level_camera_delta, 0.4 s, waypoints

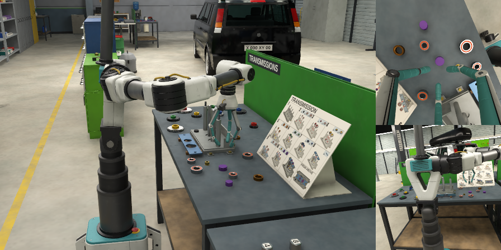R 151 549 1418, -1 100 1, -65 -1 76, 45, tips 0 -29 200, 25 15 199, -25 15 200. Base. Camera 665, 0 32 95, 100 0 0

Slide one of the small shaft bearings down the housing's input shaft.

R523574420499498499501t500500500i500500500m500500500
